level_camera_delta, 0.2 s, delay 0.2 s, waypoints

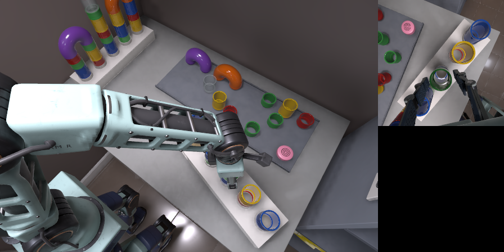R 94 664 164, 15 99 0, 2 -1 -100, 70. Base. Camera 827, -4 90 43, 100 5 0

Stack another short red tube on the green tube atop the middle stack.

R505458537500499500500 B500500500
